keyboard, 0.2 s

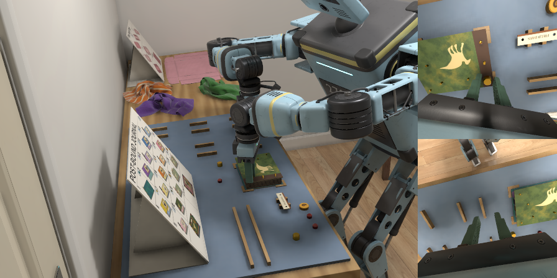R 86 660 1406, 0 100 0, 14 0 -99, 32. L 58 712 1172, 0 100 0, -25 0 -97, 26. Base. Camera 763, -4 44 90, 100 9 0

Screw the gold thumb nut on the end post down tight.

L> q24
